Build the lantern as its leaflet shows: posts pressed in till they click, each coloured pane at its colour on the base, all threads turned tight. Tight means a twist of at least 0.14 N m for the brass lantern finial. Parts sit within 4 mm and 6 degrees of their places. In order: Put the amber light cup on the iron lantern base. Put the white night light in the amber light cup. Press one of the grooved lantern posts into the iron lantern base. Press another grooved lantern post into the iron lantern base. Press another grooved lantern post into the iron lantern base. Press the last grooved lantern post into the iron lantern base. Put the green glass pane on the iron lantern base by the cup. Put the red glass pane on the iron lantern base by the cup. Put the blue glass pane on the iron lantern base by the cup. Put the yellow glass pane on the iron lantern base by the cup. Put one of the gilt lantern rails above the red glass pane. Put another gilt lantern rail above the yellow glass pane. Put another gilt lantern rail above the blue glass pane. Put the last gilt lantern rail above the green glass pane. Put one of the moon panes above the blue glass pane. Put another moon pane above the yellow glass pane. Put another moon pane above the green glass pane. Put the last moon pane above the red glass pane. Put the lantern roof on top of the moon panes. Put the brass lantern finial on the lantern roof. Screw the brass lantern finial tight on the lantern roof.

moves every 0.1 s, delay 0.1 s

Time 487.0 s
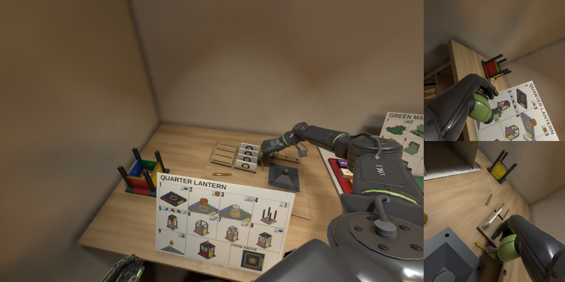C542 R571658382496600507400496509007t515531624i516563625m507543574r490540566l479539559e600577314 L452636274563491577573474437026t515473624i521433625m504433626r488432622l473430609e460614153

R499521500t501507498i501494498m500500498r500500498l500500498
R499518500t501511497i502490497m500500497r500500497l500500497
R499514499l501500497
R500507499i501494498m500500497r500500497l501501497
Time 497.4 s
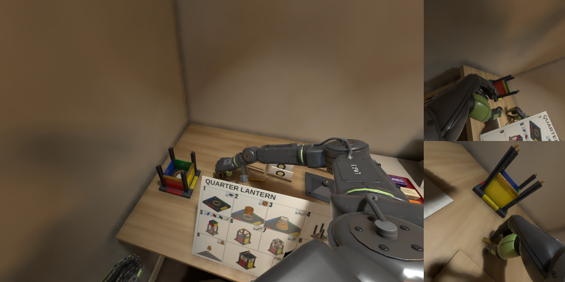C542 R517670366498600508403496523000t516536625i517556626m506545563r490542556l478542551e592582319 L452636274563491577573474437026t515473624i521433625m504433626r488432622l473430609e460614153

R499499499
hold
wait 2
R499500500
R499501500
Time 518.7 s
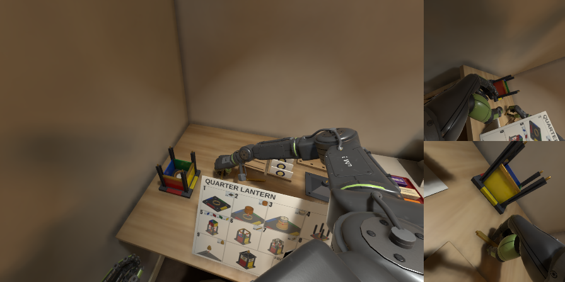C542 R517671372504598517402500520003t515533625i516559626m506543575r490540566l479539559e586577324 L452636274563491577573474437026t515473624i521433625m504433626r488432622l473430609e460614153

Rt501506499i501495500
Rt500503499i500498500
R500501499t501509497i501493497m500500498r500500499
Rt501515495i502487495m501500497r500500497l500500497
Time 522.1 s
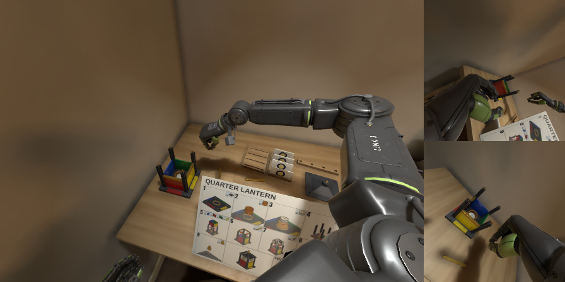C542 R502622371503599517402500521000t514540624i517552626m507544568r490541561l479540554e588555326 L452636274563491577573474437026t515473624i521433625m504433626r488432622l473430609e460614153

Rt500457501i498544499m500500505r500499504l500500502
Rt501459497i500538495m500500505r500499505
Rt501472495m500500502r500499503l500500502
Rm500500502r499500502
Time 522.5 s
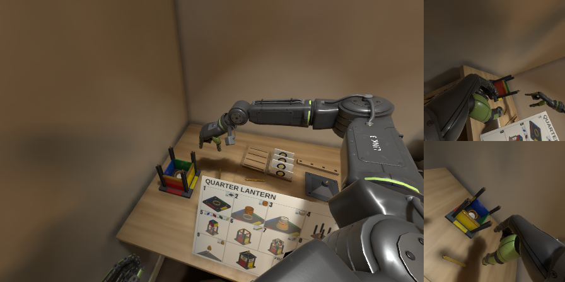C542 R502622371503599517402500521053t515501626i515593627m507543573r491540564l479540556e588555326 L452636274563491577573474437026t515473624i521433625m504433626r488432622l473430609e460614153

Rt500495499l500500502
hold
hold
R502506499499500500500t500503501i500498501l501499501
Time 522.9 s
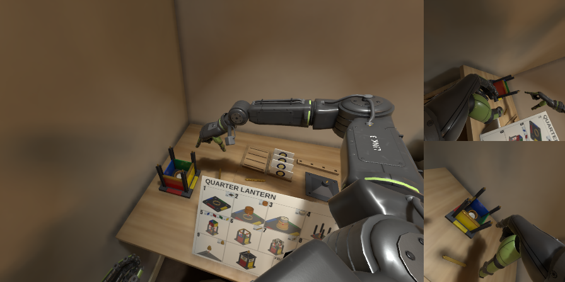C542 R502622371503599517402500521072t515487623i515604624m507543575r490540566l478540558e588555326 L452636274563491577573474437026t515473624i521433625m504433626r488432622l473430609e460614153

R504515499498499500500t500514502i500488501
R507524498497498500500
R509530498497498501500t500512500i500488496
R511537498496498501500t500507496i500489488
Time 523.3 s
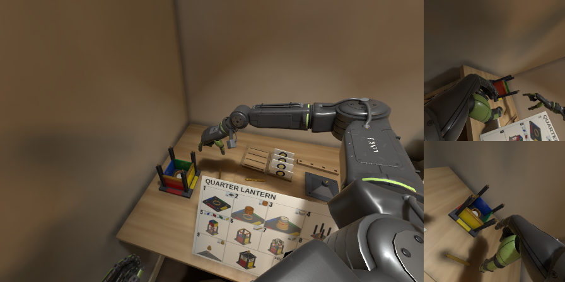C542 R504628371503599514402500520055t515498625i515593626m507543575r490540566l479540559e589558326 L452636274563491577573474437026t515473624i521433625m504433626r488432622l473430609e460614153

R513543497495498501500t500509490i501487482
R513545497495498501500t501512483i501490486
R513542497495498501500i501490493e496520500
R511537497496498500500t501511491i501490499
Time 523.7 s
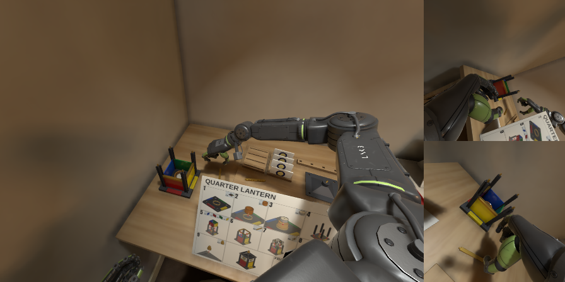C542 R509647369501600507401500517035t516511616i516578609m507543575r490540566l479540559e589567325 L452636274563491577573474437026t515473624i521433625m504433626r488432622l473430609e460614153

R509531498497498500500t500511496i501488500
R506522498497498500500t501510499i501495500
R504514498t501509499i501495500
R502506499t501506500i500498500
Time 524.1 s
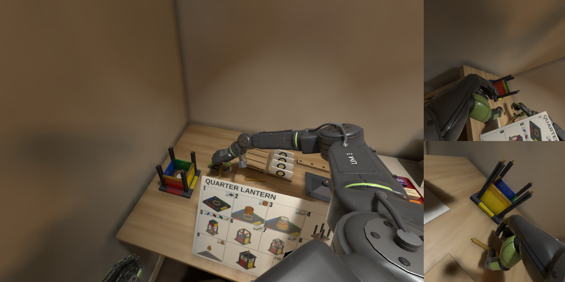C542 R513661368500600501401500514016t517524606i517566608m507543575r490540566l479540559e586575325 L452635274563492577573474437026t515473624i521433625m504433626r488432622l473430609e460614153

R500501499t500499500
Rt499497499i500495498m500500498r500500499l500500499
Rt500501500i500499500m499500500r501500500l500500501
Rt500502499i500498499m500500499r500500499l500499500
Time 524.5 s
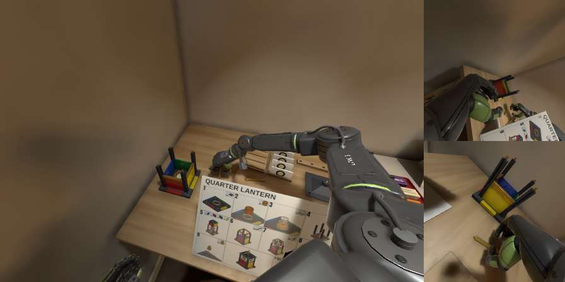C542 R514663368500600500401500513011t517528607i518564608m507543575r490540566l479540559e586576325 L452635274563491577573474437026t515473624i521433625m504433626r488432622l473430609e460614153

Rt501506498i501496498m500500498r500500498l500500499
Rt500500499i500501500m500500501r500501500l500499500
Rt500501501m500500501r500500501l500500501
R500500499i499504502
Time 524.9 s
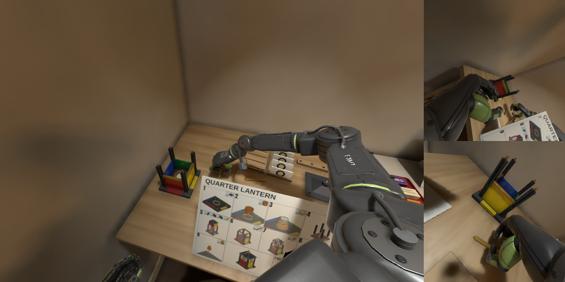C542 R514663368500600500401500513006t518531605i519560606m506543573r490540565l478539558e586576325 L452636274563491577573474437026t515473624i521433625m504433626r488432622l473430609e460614153

R499506499499501501500
R498514499
R498520499
R499521499
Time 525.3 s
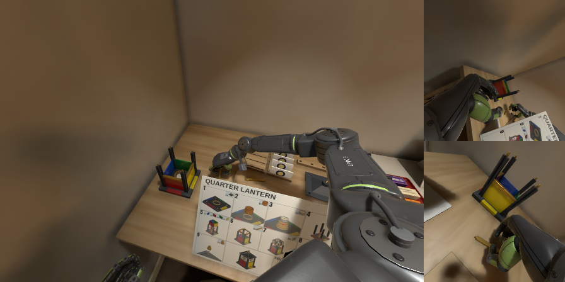C542 R514665368499600500401500514008t517530606i518564608m506543574r490540566l478539560e585578325 L452635274563491577573474437026t515473624i521433625m504433626r488432622l473430609e460614153

R500519499
R499514500
R499507500
hold
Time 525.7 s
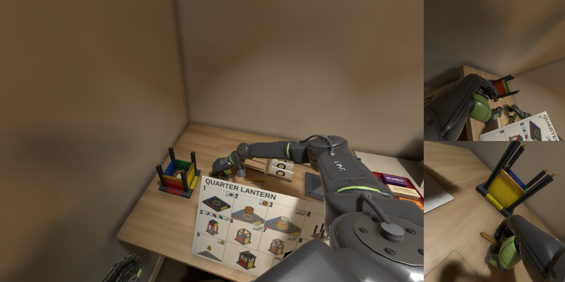C542 R514674368499600499401500514008t517530606i518564608m506543574r490540566l478539560e582584324 L452636274563491577573474437026t515473624i521433625m504433626r488432622l473430609e460614153

hold
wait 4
R500499500
hold
hold
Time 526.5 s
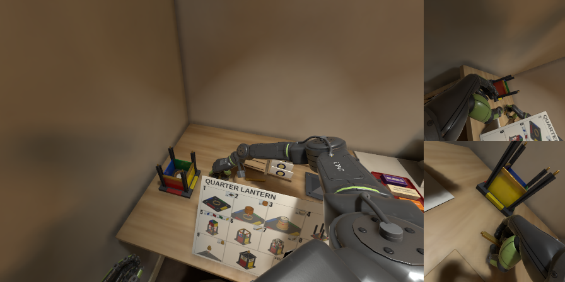C542 R514675368499600500401499514008t517530606i518564608m506543574r490540566l478539560e582584324 L452636274563491577573474437026t515473624i521433625m504433626r488432622l473430609e460614153

hold
R500500499
R500501499
hold
R499500499
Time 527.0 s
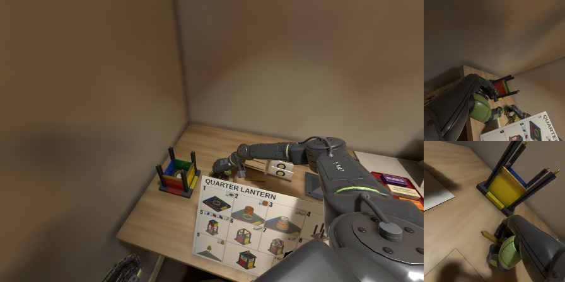C542 R514675368499600500401499514008t517530606i518563608m506543574r490540566l478539560e582585324 L452636274563491577573474437026t515473624i521433625m504433626r488432622l473430609e460614153

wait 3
Rt500505500i500495500
hold
hold
Ri500495500
Rt500501500
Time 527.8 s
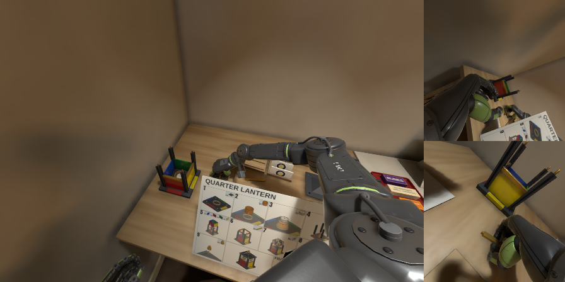C542 R514675368499600499401499514002t517534606i518559608m506543574r490540566l478539560e582585324 L452636274563491577573474437026t515473624i521433625m504433626r488432622l473430609e460614153

Rt500497500i500500501
R500500500t500500499i500499499m500500499r500500499l501500499
Rt501503498i501497498m500500497r500500497l501500497
R500495500t501505498i501495498
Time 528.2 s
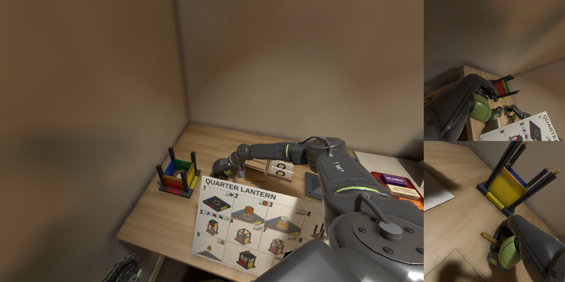C542 R514675368499600499401499514002t517533606i518558608m506543574r490540566l478539560e582585324 L452636274563491577573474437026t515473624i521433625m504433626r488432622l473430609e460614153

R500487500m500500497r500500497l501500497e504488502
R499475500m500500497r500500497l501500497
R497465499m500500497r500500497
R493457498t500504498m500500497r500500497l500500498
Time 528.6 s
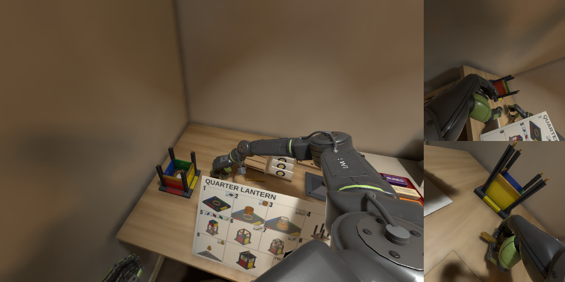C542 R514670368499600500401499514000t518535606i519556607m507543570r490540562l479539556e584580324 L452636274563491577573474437026t515473624i521433625m504433626r488432622l473430609e460614153

R489451499500501500500i501495498m500500497r500500497l500500498
R482449499e502472504
R474450498500502500500m500500497r500501498l500501498e495472507
R467455498
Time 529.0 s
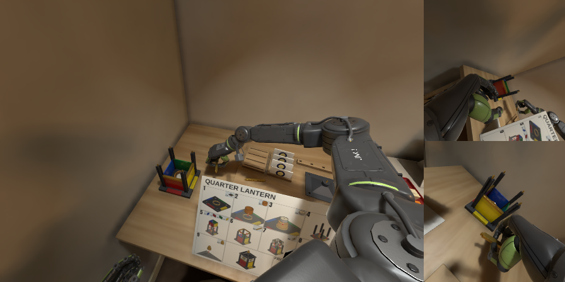C542 R508648368499600500401499516000t517535606i519556608m507543566r490540559l479539553e587570325 L452636274563491577573474437026t515473624i521433625m504433626r488432622l473430609e460614153

R462460497499502500500
R459463498499503500500m500501498r500501499l500501499
R456467498500503500500
R454468498500503500500e468482511
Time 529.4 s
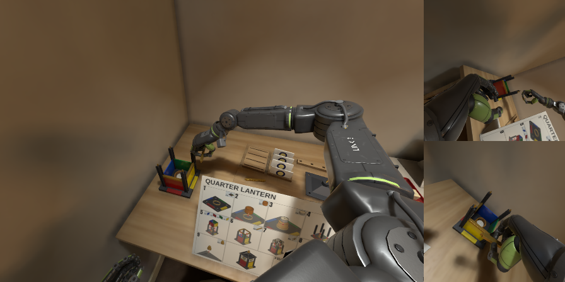C542 R494632367499600499402499519000t517535606i519556608m507544564r490541558l479540552e580561330 L452635274563491577573474437026t515473624i521433625m504433626r488432622l473430609e460614153

R454469497500503500500m500501499r499501499l500501499e465481510
R453470497500503500500e463482508
R453473497500504500500e461485506
R453483497501504500500r500502499e460490504
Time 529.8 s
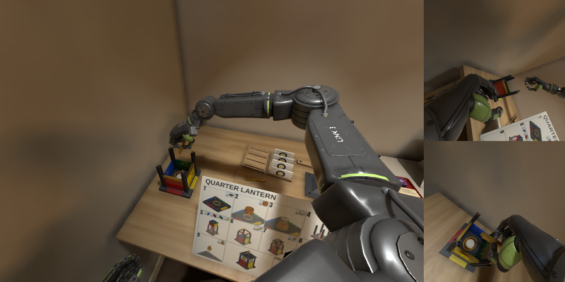C542 R471618367500600499403500524001t517535606i519556608m507545562r490542556l478542551e565553334 L452636274563491577573474437026t515473624i521433625m504433626r488432622l473430609e461614153

R455502497501503500500e457501503
R464519498500502501500e462509502
R480530499
R493530500501501500500
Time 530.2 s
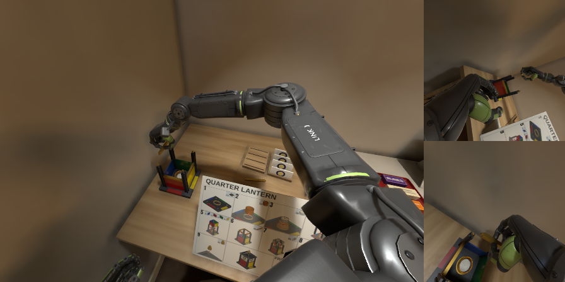C542 R454621367500600499404500528001t517535606i519556608m507545562r490543556l478542551e548553336 L452636274563491577573474437026t515473624i521433625m504433626r488432622l473430609e461614153

R499524499
R501513499
hold
hold
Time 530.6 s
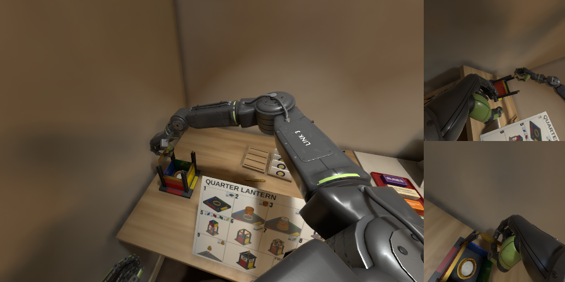C542 R453630366500600500404500529001t517535606i519556608m507545562r490543556l478542551e544558336 L452636274563491577573474437026t515473624i521433625m504433626r488432622l473430609e461614153

R500499499
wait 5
R501498499
hold
hold
hold
R500500499501501501500
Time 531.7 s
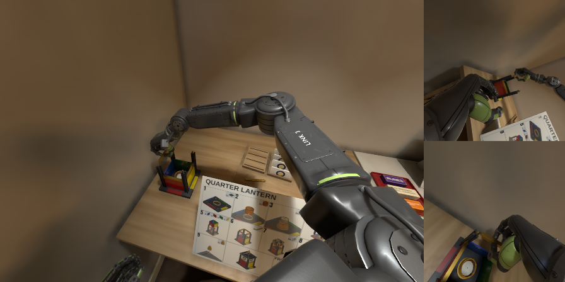C542 R453630366500600500404500529001t517535606i519556608m507545562r490543556l478542551e544558336 L452636274563491577573474437026t515473624i521433625m504433626r488432622l473430609e461614153

R499500500503503501500
R498501500504504501500
R498502499504503501500
R499504499503502501500
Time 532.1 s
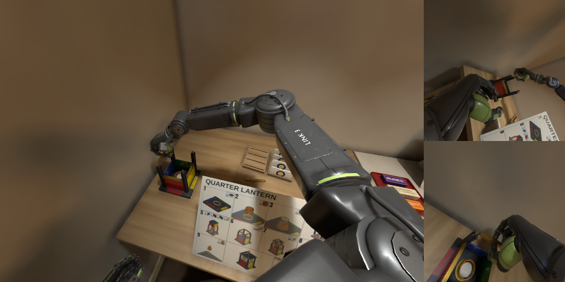C542 R452631367499600503405498532001t517535606i519556608m507545562r490543556l478542551e544557336 L452636274563491577573474437026t515473624i521433625m504433626r488432622l473430609e461614153

R499505499t501504499
R500504499
hold
hold
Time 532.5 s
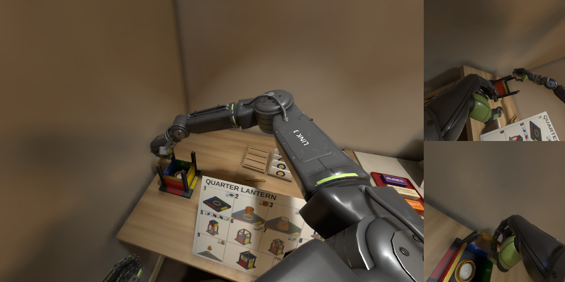C542 R452633367498600506406496534001t518535606i519556608m507545562r490543556l478542551e543557336 L452636274563491577573474437026t515473624i521433625m504433626r488432622l473430609e461614153

hold
hold
R500499499500499500500
R500499500500498500500
R500499500500498500500
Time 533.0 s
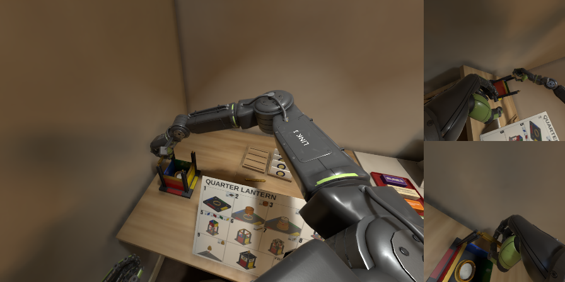C542 R452633367498600506406496533001t518535606i519556608m507545562r490543556l478542551e543557336 L452636274563491577573474437026t515473624i521433625m504433626r488432622l473430609e461614153

hold
hold
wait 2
R500500499499499499500
R500501499498498499500
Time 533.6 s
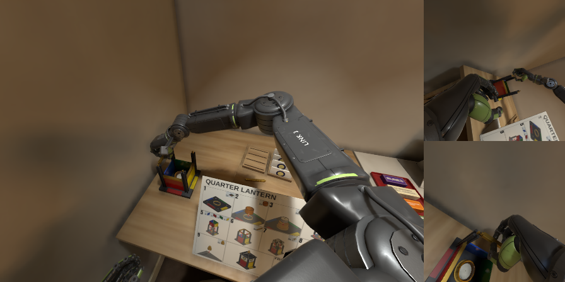C542 R452633367498600506405496532001t518535606i519556608m507545562r490543556l478542551e543558336 L452636274563491577573474437026t515473624i521433625m504433626r488432622l473430609e461614153

R500503499
R501503499
R501503499
R501504499e498499500
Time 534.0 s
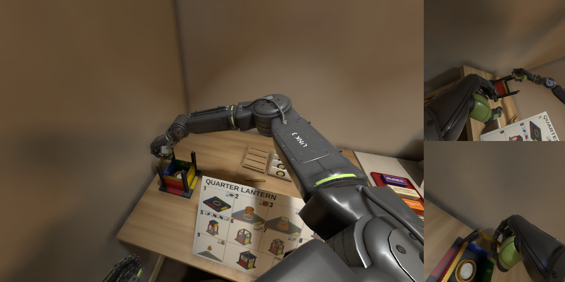C542 R452634367499600504405498530001t518535606i519556608m507545562r490543556l478542551e543560336 L452636274563491577573474437026t515473624i521433625m504433626r488432622l473430609e461614153

hold
hold
hold
hold
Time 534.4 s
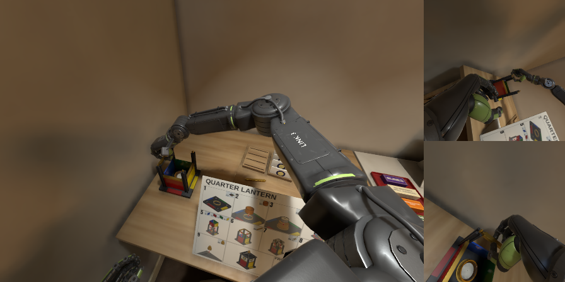C542 R452636367499600504405498530001t518535606i519556608m507545562r490543556l478542551e542559336 L452636274563491577573474437026t515473624i521433625m504433626r488432622l473430609e461614153

hold
R500506499
R500514499
R501521499
R501525499
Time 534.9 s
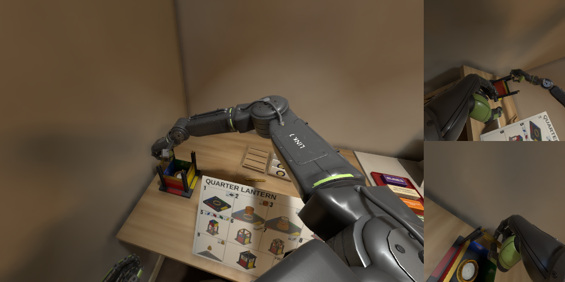C542 R452639367499600504405498530001t518535606i519556608m507545562r490543556l478542551e541561336 L452636274563491577573474437026t515473624i521433625m504433626r488432622l473430609e461614153

R500523499
R500518499
R501513500
R501510500
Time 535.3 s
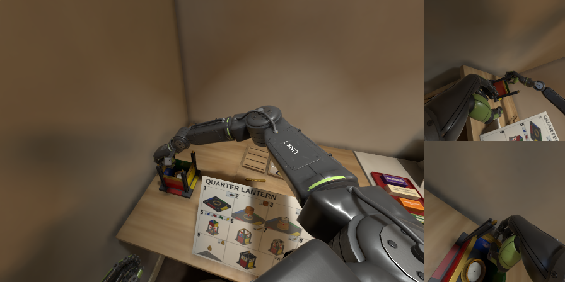C542 R452648367499600504405498530001t518535606i519556608m507545562r490543556l478542551e540568335 L452636274563491577573474437026t515473624i521433625m504433626r488432622l473430609e461614153

R501505499
hold
hold
hold
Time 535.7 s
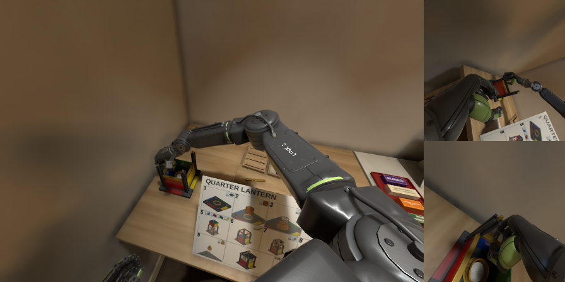C542 R452652367499600504405498530001t518535606i519556608m507545562r490543556l478542551e539570335 L452636274563491577573474437026t515473624i521433625m504433626r488432622l473430609e461614153

hold
Rt500502499i500497498
Rt500499500i500499500
Rt500498500i500502500
Rt500496500i500504500
Rt500494502i499508500m500499503r500499502l500499501
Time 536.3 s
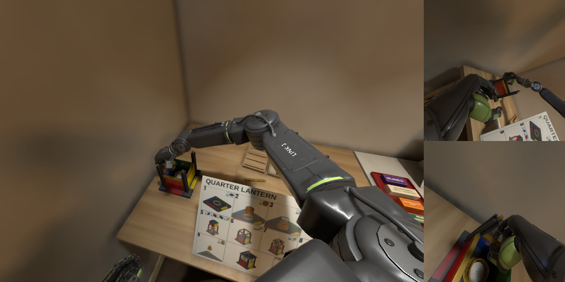C542 R452652367499600504405498530002t518534607i519556608m507545562r490543556l478542551e539570335 L452636274563491577573474437026t515473624i521433625m504433626r488432622l473430609e461614153

R500499499t500497500m500499506r500498505l501498505
Ri499504500r500499504l500499504
Rt500501499m500500506r500498506l501498504
R500494499m500500506r500499505l500499504
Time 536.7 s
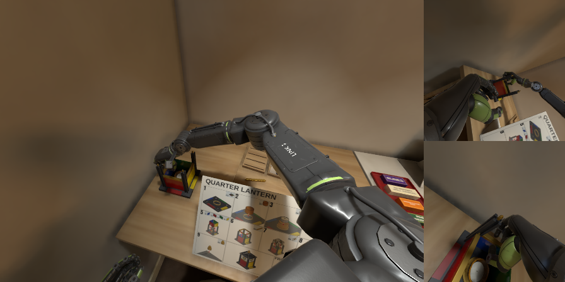C542 R452652367499600504405498530010t518529607i518564608m507544566r490542559l478540553e539570335 L452636274563491577573474437026t515473624i521433625m504433626r488432622l473430609e461614153

R500486499t500501500l501499504e500489502
R501475500m500499503e503482503
R501465499r500500502e506476503
R500457499l500500501
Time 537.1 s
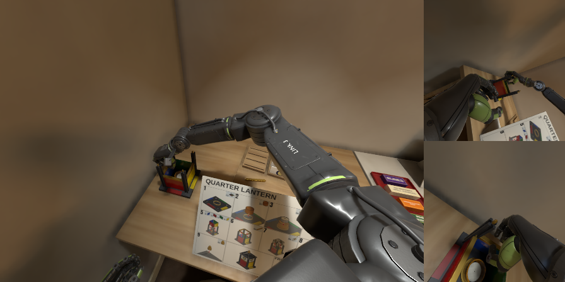C542 R452646367499600504405498530009t518530607i518564608m507544573r490541565l479539558e540566335 L452636274563491577573474437026t515473624i521433625m504433626r488432622l473430609e461614153

R500450499
R504447498500501500500m500500501
R510448499500503500500
R521463499499508500500e522471498
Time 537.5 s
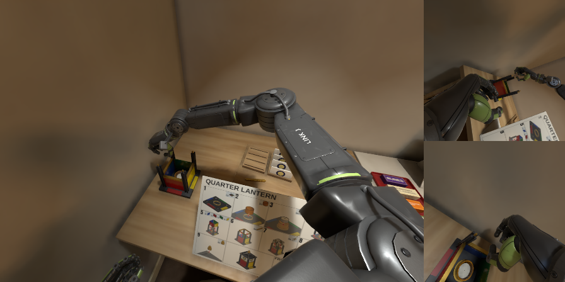C542 R452629367499600504405497530008t518530607i518564608m507543574r490541566l479539559e545554336 L452636274563491577573474437026t515473624i521433625m504433626r488432622l473430609e461614153

R536487498499514500500i500499500
R547506498499517500500
R550515498499518500500
R549516499499519500500
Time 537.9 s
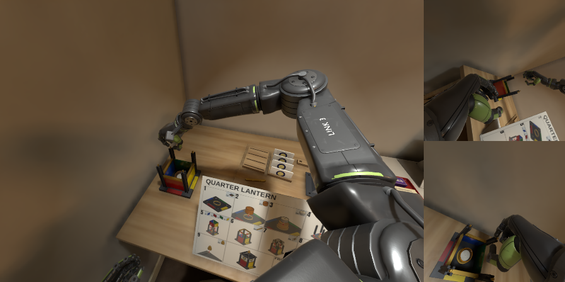C542 R467619367499600504412497548008t518531607i518564608m507543574r490541566l479539559e558545335 L452636274563491577573474437026t515473624i521433625m504433626r488432622l473430609e461614153

R549517499499519500500
R549518498499519500500e538509491
R548517498499518500500
R548516499499518500500
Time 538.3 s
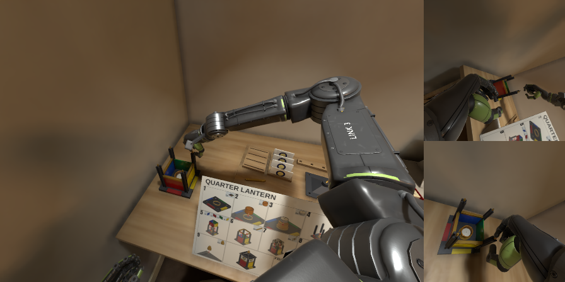C542 R488626366500600503429498571008t518531607i518563608m507543574r490541566l479539559e574548331 L452636274563491577573474437026t515473624i521433625m504433626r488432622l473430609e460614153

R548516499499519500500
R549517499499519499500
R548517499500518499500e529511484
R547517499500518500500e527510483
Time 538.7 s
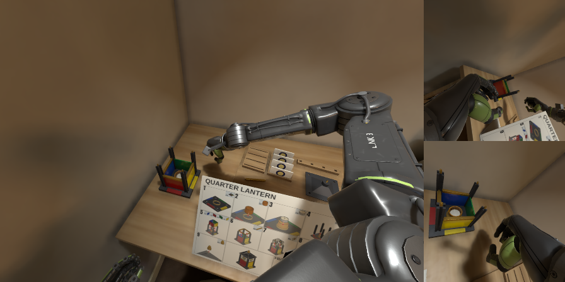C542 R507633365500600502449498586008t518531607i518563608m507543574r490541566l479539559e589554325 L452635274563491577573474437026t515473624i521433625m504433626r488432622l473430609e460614153

R547517499499518500500e528514481
R548517499499518500500
R549517498499519500500
R547517499499518500500
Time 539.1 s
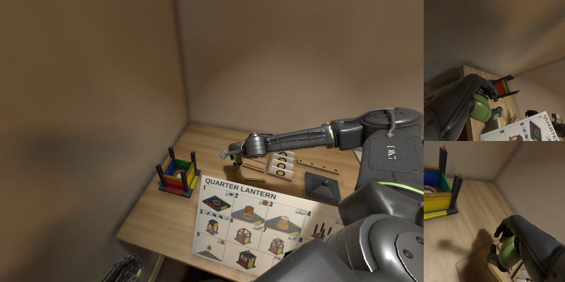C542 R528640365500600501474499597008t518531607i518563608m507543574r490541566l479539559e602559316 L452635274563491577573474437026t515473624i521433625m504433626r488432622l473430609e460614153

R547520499499518499500
R539523500500515499500
R527527500500511500500
R514526500500506500500
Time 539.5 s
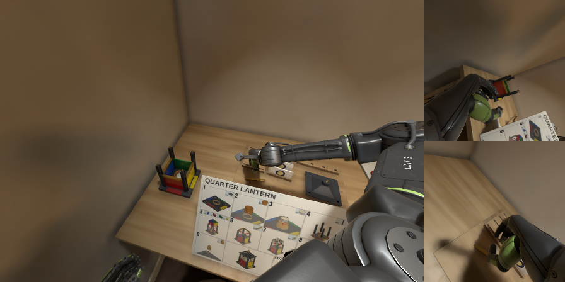C542 R551650364500600500504500600008t518531607i518563608m507543574r490541566l479539559e608562309 L452635274563491577573474437026t515473624i521433625m504433626r488432622l473430609e459614153

R505521499e493503507
R501513500
hold
R499500499
